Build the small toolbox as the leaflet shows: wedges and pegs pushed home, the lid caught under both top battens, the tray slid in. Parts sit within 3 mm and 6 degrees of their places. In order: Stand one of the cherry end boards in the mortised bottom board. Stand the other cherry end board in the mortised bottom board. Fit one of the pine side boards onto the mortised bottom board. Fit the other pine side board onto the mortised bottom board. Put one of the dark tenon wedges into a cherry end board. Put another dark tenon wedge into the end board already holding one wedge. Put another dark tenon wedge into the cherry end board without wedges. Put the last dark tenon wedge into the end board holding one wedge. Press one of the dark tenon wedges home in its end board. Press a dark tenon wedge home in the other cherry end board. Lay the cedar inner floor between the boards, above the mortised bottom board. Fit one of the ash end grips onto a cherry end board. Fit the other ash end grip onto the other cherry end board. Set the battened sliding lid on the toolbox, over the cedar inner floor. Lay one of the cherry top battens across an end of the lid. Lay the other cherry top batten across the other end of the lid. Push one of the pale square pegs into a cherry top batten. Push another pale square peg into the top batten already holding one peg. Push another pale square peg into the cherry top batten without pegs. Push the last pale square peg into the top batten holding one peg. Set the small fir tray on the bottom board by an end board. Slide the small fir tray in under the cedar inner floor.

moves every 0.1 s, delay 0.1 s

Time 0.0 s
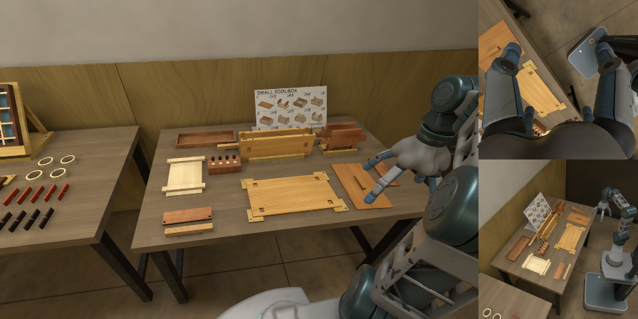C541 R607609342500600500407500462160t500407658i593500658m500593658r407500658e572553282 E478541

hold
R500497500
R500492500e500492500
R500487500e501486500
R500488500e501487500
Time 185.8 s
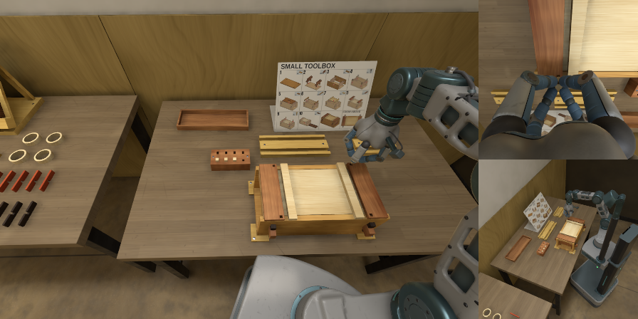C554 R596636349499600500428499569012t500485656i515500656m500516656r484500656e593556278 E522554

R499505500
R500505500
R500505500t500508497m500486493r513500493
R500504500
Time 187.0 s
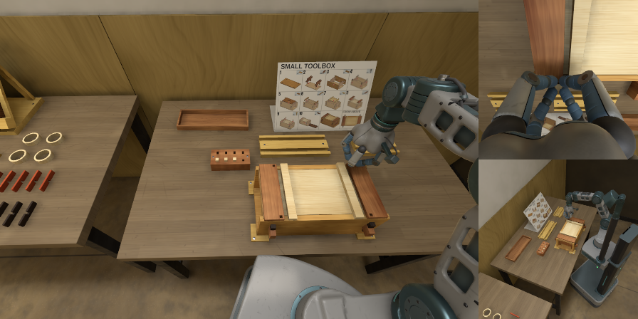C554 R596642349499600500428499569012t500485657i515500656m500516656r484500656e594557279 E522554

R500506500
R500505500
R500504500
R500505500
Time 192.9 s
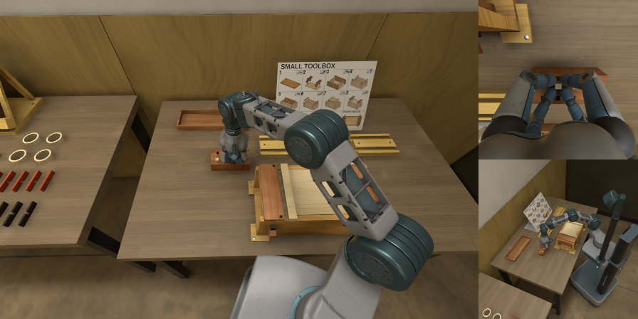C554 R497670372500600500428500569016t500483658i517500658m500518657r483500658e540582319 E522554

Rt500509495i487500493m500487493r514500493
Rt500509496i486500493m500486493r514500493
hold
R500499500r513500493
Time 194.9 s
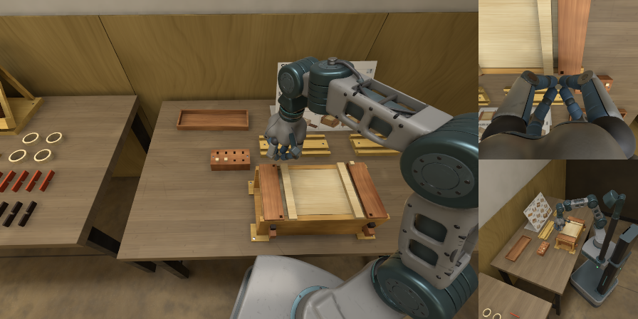C554 R540631343499600501428499569012t500485656i516500657m500516656r484500657e576553280 E522554

R545500469
R546499469
R546499469
R546499469
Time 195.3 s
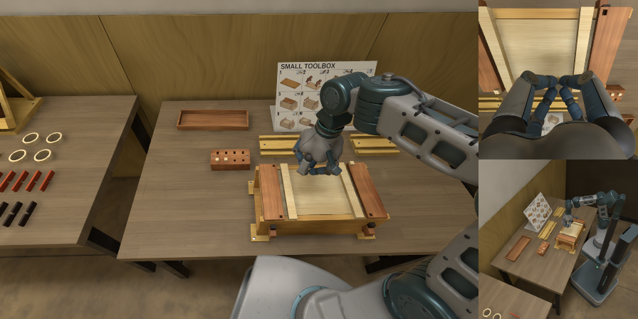C554 R558630331499600501428499569012t500485656i516500657m500516656r484500657e586549263 E522554

R545500469499500499500
R545500469
R545499469
R545499469
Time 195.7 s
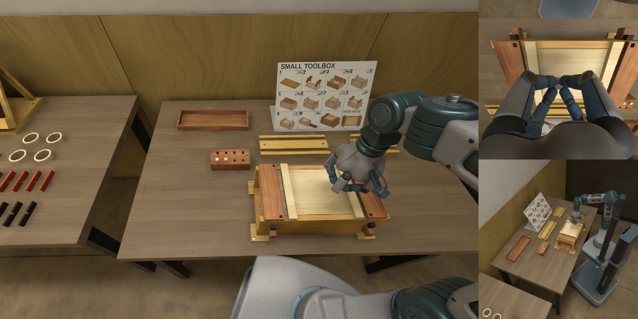C554 R577630318500600501428499569012t500485656i516500657m500516656r484500657e592547246 E522554

R543501471
R538504474
R525510483
R512514492
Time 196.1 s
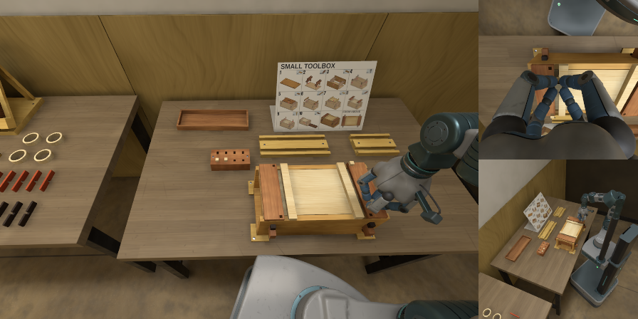C554 R595631306500600500428499569012t500485656i516500657m500516656r484500657e592547236 E522554

R504511498
hold
hold
hold
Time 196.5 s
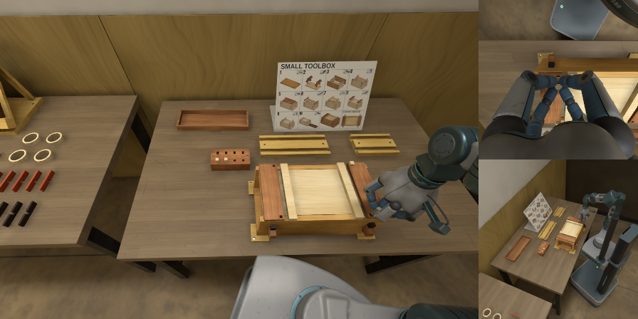C554 R597635304500600500428500569012t500485656i516500657m500516656r484500657e592547236 E522554

hold
hold
R500501501
R501502501501500501500
R501503501501500502500
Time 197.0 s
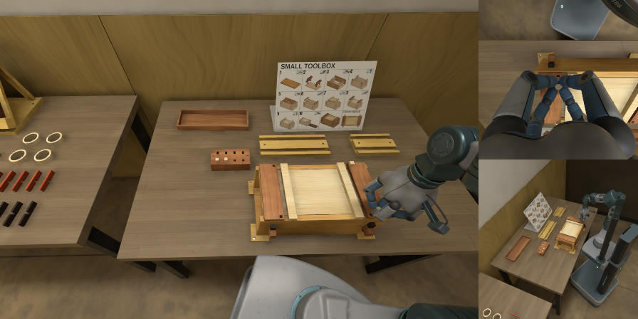C554 R597636305500600500428499569012t500485656i516500657m500516656r484500657e592547236 E522554

R500504500
R500505500
R500505500
R500505500
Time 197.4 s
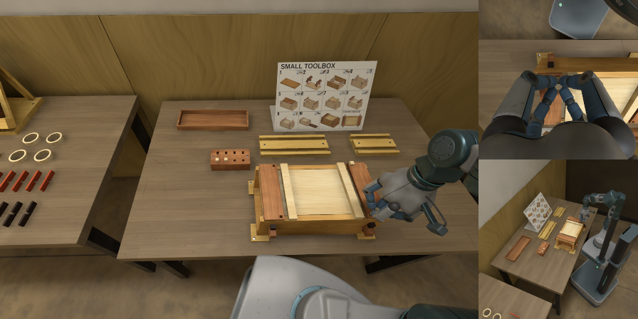C554 R597638305498600501428498569012t500485656i516500657m500516656r484500657e592547237 E522554

R500504500
R500504500
R500505500
R500506500
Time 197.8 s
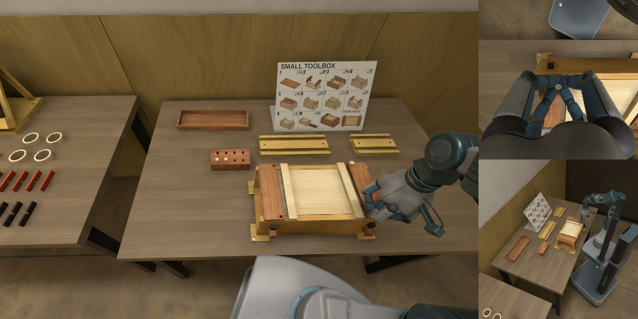C554 R597640305498600501428498569012t500485656i516500657m500516656r484500657e592547238 E522554

R500505500
R500505500
R500505500
R500505500
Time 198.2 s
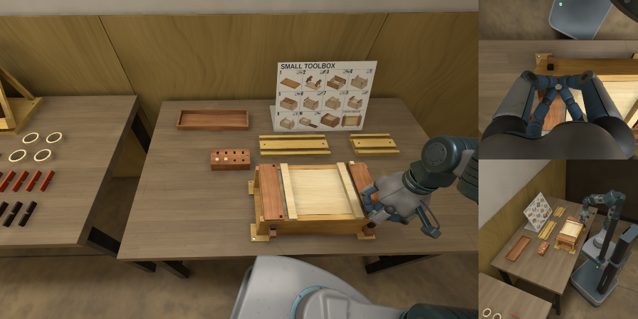C554 R597642305498600501428498569012t500485656i516500657m500516656r484500657e592547239 E522554

R500505500
R500505500
R500505500
R500504500
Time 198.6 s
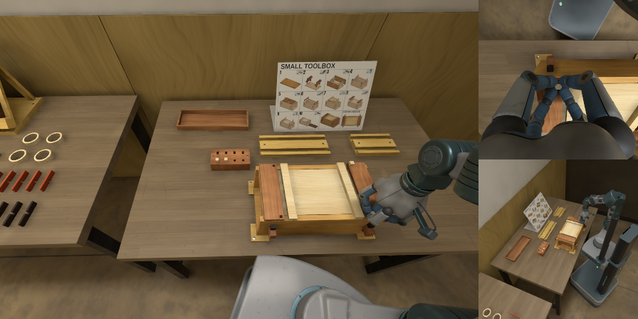C554 R597644305498600501428498569012t500485656i516500657m500516656r484500656e592547239 E522554

hold
R500500500
hold
hold
hold
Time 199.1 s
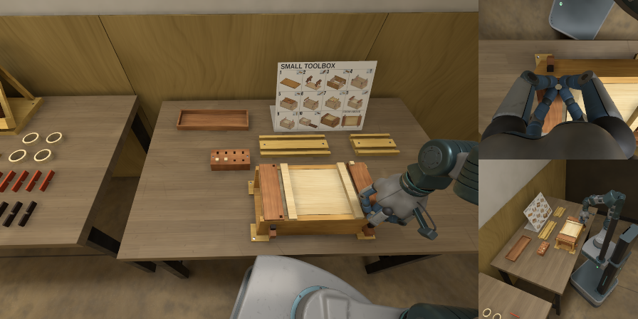C554 R597644305498600501428498569012t500485656i516500657m500516657r485500656e592547239 E522554

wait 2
R500500500t500504498i493500496m500492496r507500496
Rt500501500i499500500m500499500r501500500
R500499500t500498500i502500500m500502500r498500500
Rt500496500i504500500m500504500r496500500
hold
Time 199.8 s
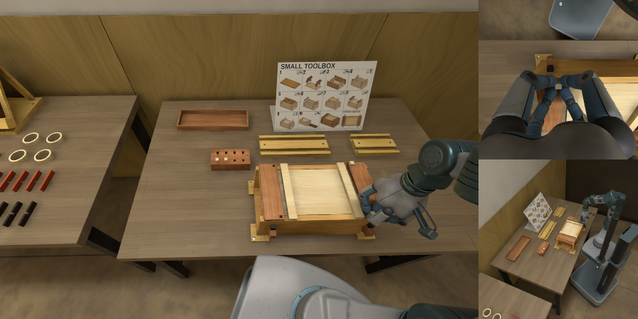C554 R597643305498600501428498569017t500483657i518500657m500519657r482500657e592547239 E522554

hold
Rt500497500i502500500m500502500r498500500
Rt500497501i502500501r498500501
hold
Rm500501501r498500501
Ri501500500r499500500
hold
R500498500
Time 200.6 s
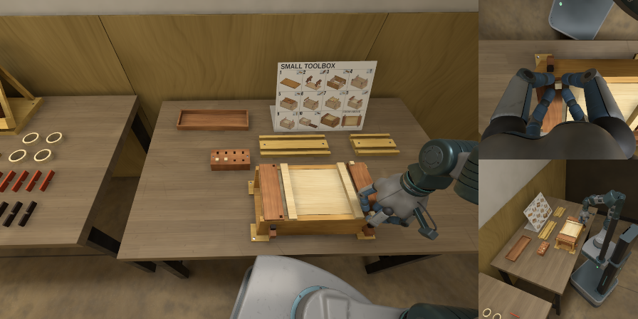C554 R597643305498600501428498569025t500478658i522500657m500522658r478500657e592547239 E522554

R499487501
R495477504t500499500i501500500m500501500r499500500
R480480513
R464490522t500499500i501500500r499500500
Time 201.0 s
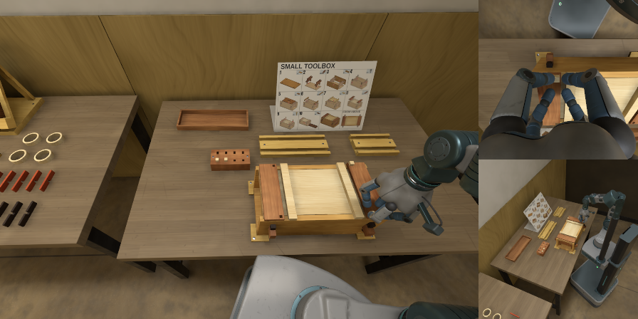C554 R593636307498600501428498569027t500477658i523500657m500523658r477500657e592547239 E522554

R455498528r499500500
R453502529
R453503529
R452503530
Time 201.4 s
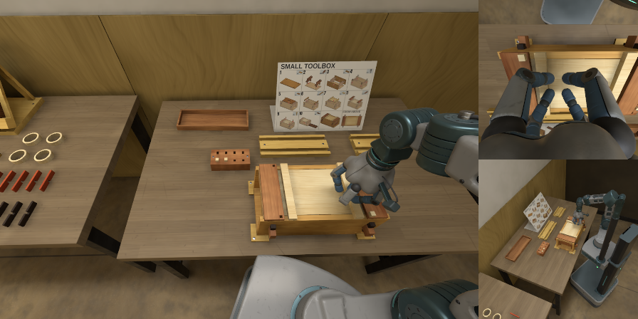C554 R573636319499600501428499569027t500477658i523500657m500523658r477500657e590547253 E522554

R452503530500499500500
R453503529
R453503529
R453503530
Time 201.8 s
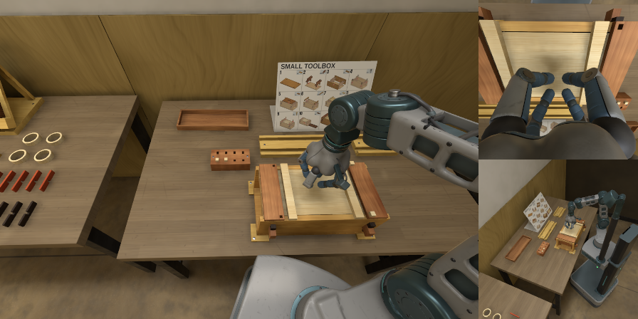C554 R553637332499600500427500569027t500477658i523500657m500523658r477500657e583549270 E522554

R453503530
R453503529
R453503529
R452503529e470516535
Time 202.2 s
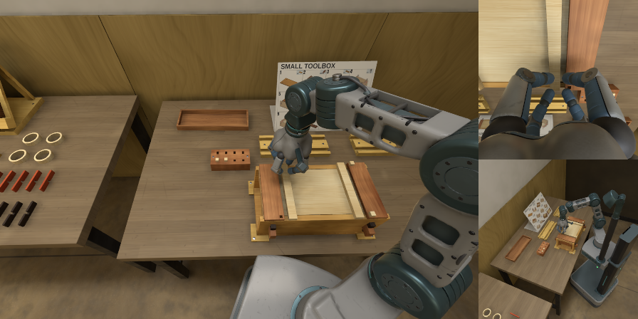C554 R532639345499600500427500569027t500477658i523500657m500523658r476500657e571553287 E522554

R452503529
R453503529501500500500
R453504530
R453505529
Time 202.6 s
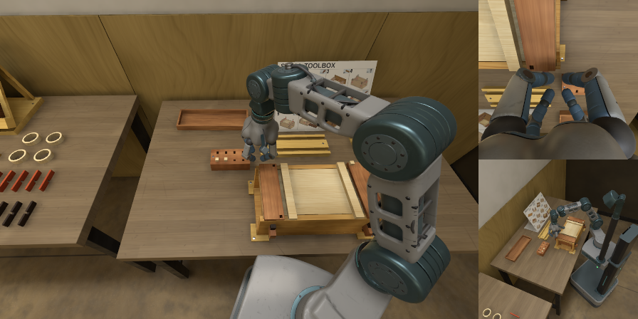C554 R509640359500600500427500569027t500477658i523500657m500523658r476500657e556560302 E522554

R456509527
R459515525
R466525522
R473532518e475526521
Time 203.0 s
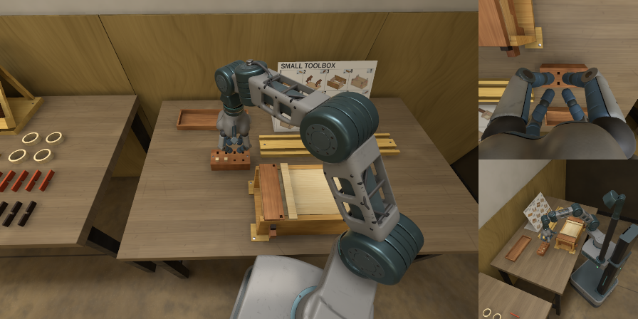C554 R493648369500600500427500569027t500477658i523500657m500523658r476500657e541568314 E522554

R482537512
R490538507
R496533504
R499524501
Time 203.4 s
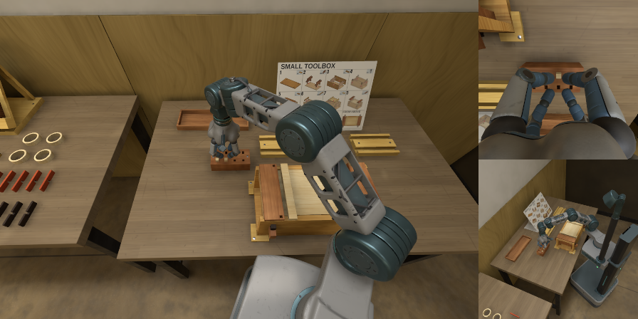C554 R488663372500600500427500569027t500477658i523500657m500523658r476500657e534577320 E522554

R500512500
hold
R500500500
hold
R501501500
R501506500
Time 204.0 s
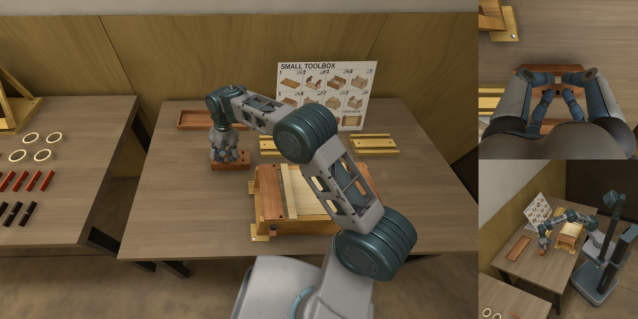C554 R488665372499600501427499569027t500477658i523500657m500523658r476500657e534579320 E522554

R500512500t500505500i495500500m500494500r505500500
R500513500
R500510500t500505500i495500500m500494500
R501505499t500504500i495500500m500496500r505500500
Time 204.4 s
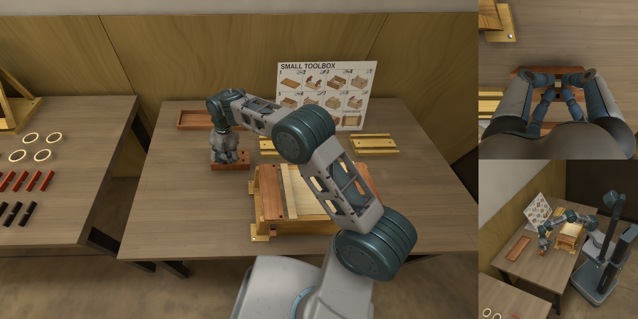C554 R488670372499600501427499569019t500481658i520500657m500519658r480500657e533580321 E522554

Rt500503498i496500498m500495497r504500498
R500502500t500506497i491500496m500490495r509500496
Rt500509495i486500492m500484491r514500492
Rt500509496r513500493
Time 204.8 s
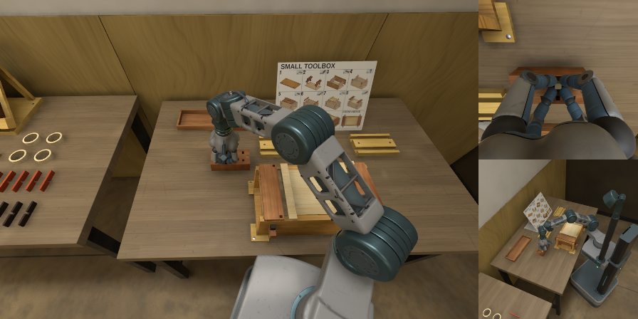C554 R488671372499600501427499569013t500484656i516500656m500515657r484500656e533580321 E522554

Rm500486493
R500499500i488500494r512500494
R500489500
R500476500
R502465498
